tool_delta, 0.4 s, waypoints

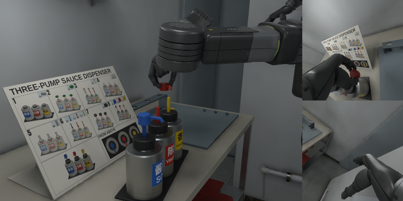R 650 51 1510, 0 100 0, -82 0 57, 96, tips 15 -12 123, 21 106 124, 4 106 125, -13 107 122, -28 104 102. L 42 198 909, 1 100 0, 100 -1 9, 23, tips 15 -26 124, 23 -64 126, 6 -63 125, -10 -43 56, -22 -42 51. Base. Camera 421, 0 27 96, 100 0 0

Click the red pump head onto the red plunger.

R500500499t500500500 L382472478499499447485t502483496i498513496m501506497r499500499l501501501 B500500500
